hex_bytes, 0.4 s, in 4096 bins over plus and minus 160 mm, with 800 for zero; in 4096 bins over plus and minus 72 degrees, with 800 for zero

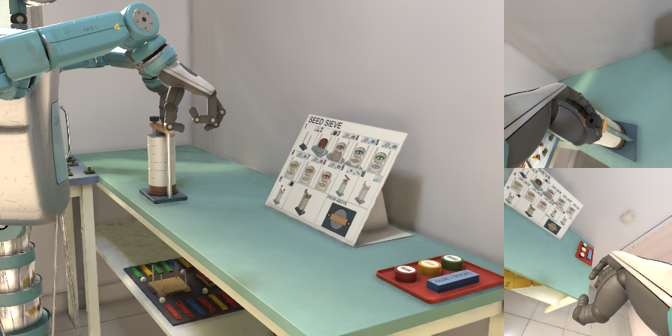R -107 174 1098, 0 100 0, 97 0 25, 21, tips 16 21 106, 17 72 107, 6 44 74. L -264 250 1842, 0 100 0, -27 0 -96, 30, tips 15 -24 125, 24 -69 126, 7 -69 126. Base. Camera 1273, 0 21 98, 100 0 0

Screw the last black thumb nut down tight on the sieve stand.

800800800800800800C588008008008008008008008008007FE7FA80280080082AE858226A97827EE8B37C37F38A37B8800800800
